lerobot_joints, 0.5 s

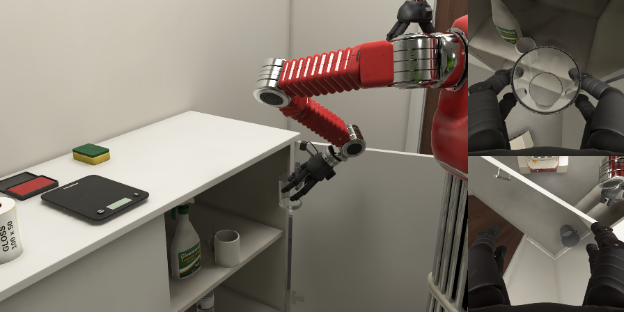R joints 115 11 -90 81 109 -96 -18, 507 19 639, 0 0 -100, 0 100 0, 126, tips 18 -74 147, 18 74 147, -18 74 147, -18 -74 147. L joints 79 45 -121 107 -146 91 58, 466 379 248, 31 63 -71, 90 -44 0, 66, tips 19 41 146, 18 -41 146, -18 -39 146, -18 40 146. Torso joints 377. Camera -982 765 927, 92 -13 -36, -15 -99 -2
{"right_j1.pos": 115.2, "right_j2.pos": 10.9, "right_j3.pos": -90.2, "right_j4.pos": 81.5, "right_j5.pos": 109.0, "right_j6.pos": -96.4, "right_j7.pos": -18.4, "right_grip.pos": 100, "right_thumb_x.pos": 18.4, "right_thumb_y.pos": -73.8, "right_thumb_z.pos": 146.7, "right_index_x.pos": 18.4, "right_index_y.pos": 73.6, "right_index_z.pos": 146.7, "right_middle_x.pos": -18.4, "right_middle_y.pos": 73.6, "right_middle_z.pos": 146.7, "right_ring_x.pos": -18.4, "right_ring_y.pos": -73.6, "right_ring_z.pos": 146.7, "left_j1.pos": 79.1, "left_j2.pos": 44.5, "left_j3.pos": -121.4, "left_j4.pos": 107.0, "left_j5.pos": -145.8, "left_j6.pos": 91.0, "left_j7.pos": 58.1, "left_grip.pos": 52, "left_thumb_x.pos": 18.5, "left_thumb_y.pos": 40.5, "left_thumb_z.pos": 146.0, "left_index_x.pos": 18.4, "left_index_y.pos": -41.1, "left_index_z.pos": 146.4, "left_middle_x.pos": -18.4, "left_middle_y.pos": -38.8, "left_middle_z.pos": 146.2, "left_ring_x.pos": -18.4, "left_ring_y.pos": 39.6, "left_ring_z.pos": 146.1, "t1.pos": 377.1}

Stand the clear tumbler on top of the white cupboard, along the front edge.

{"right_j1.pos": 115.3, "right_j2.pos": 10.9, "right_j3.pos": -90.1, "right_j4.pos": 81.5, "right_j5.pos": 109.0, "right_j6.pos": -96.4, "right_j7.pos": -18.3, "right_grip.pos": 100, "right_thumb_x.pos": 18.4, "right_thumb_y.pos": -73.8, "right_thumb_z.pos": 146.7, "right_index_x.pos": 18.4, "right_index_y.pos": 73.6, "right_index_z.pos": 146.7, "right_middle_x.pos": -18.4, "right_middle_y.pos": 73.6, "right_middle_z.pos": 146.7, "right_ring_x.pos": -18.4, "right_ring_y.pos": -73.6, "right_ring_z.pos": 146.7, "left_j1.pos": 90.4, "left_j2.pos": 52.0, "left_j3.pos": -118.7, "left_j4.pos": 125.5, "left_j5.pos": -138.3, "left_j6.pos": 103.2, "left_j7.pos": 56.2, "left_grip.pos": 40, "left_thumb_x.pos": 18.4, "left_thumb_y.pos": 14.1, "left_thumb_z.pos": 140.3, "left_index_x.pos": 18.4, "left_index_y.pos": 1.4, "left_index_z.pos": 133.5, "left_middle_x.pos": -18.4, "left_middle_y.pos": 2.5, "left_middle_z.pos": 133.2, "left_ring_x.pos": -18.4, "left_ring_y.pos": -1.3, "left_ring_z.pos": 134.2, "t1.pos": 376.9}
